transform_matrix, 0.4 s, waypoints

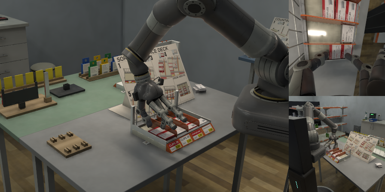R 461 41 77, -31 -5 -95, -89 36 27, 50, tips 0 -38 176, 30 124 158, 0 35 178, -30 124 157. Base. Camera 20 1178 680, 37 -85 -37, -91 -41 3
matrix: -0.326 -0.894 -0.307 0.461 -0.933 0.356 -0.046 0.041 0.150 0.271 -0.951 0.077; gripper: 0.050; thumb: 0.000 -0.038 0.176; index: 0.030 0.124 0.158; middle: 0.000 0.035 0.178; ring: -0.030 0.124 0.157
base: 0.000 0.000 0.000

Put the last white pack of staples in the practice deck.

matrix: -0.326 -0.894 -0.308 0.418 -0.933 0.356 -0.046 -0.033 0.151 0.272 -0.950 0.117; gripper: 0.073; thumb: 0.000 -0.049 0.176; index: 0.030 0.124 0.157; middle: 0.000 0.047 0.178; ring: -0.030 0.125 0.157
base: 0.000 0.000 -0.001
